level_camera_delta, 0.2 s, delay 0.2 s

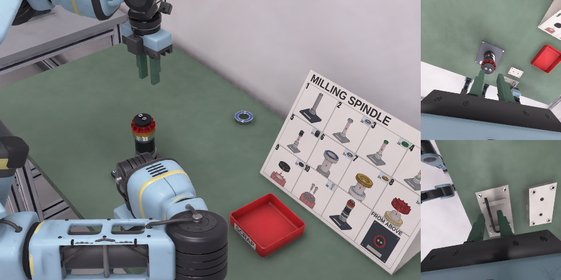R -140 974 813, 0 100 0, 77 0 63, 28. L -135 701 1069, 0 100 0, 76 0 -65, 28. Base. Camera 1006, 0 64 77, 100 -1 0

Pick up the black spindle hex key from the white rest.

R499513500500500500500 L500500500501500499500 B500500500
